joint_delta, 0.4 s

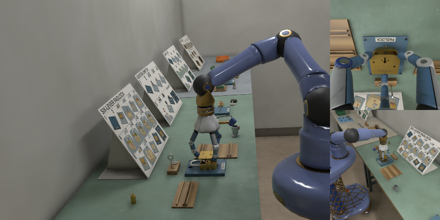R joints -74 -63 -101 117 -69 69 -32, 318 -310 60, 0 0 -100, 80 60 0, 66, tips 0 -41 147, 35 21 146, -37 20 146. Torso joints 560. Base. Camera 707 1006 617, -18 -95 -27, -97 21 -10

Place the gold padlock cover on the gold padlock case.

R498499494504492494506485t500509498i490494498m513493497 B500500500
